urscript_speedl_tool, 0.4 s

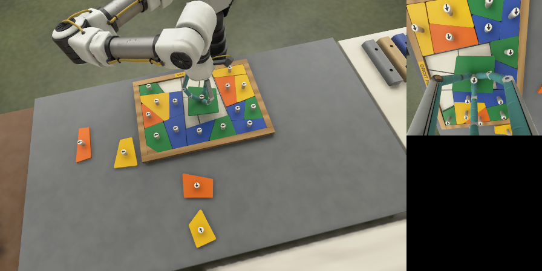R -29 630 400, 0 100 0, -41 0 -91, 10, tips 0 -12 199, 10 5 199, -9 5 199. Base. Camera 700, -3 92 38, 100 4 0

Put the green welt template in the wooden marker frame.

speedl(in_tool([0.033, -0.007, 0.051, -0.01, 0.01, -0.29]), a=5)
rq_move(255)
set_thumb([0.000, 0.000, 0.000])
set_index([0.000, 0.000, 0.000])
set_middle([0.000, 0.000, 0.000])
set_base([0.000, 0.000, 0.000])
